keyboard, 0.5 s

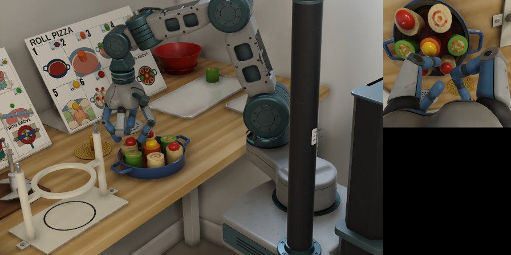R -198 740 1461, 0 100 0, -99 0 15, 42, tips 0 -31 157, 21 0 125, 0 31 158, -21 0 125. Camera 812, -2 44 90, 100 5 0

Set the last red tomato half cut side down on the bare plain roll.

> d44 r36 w30 e4
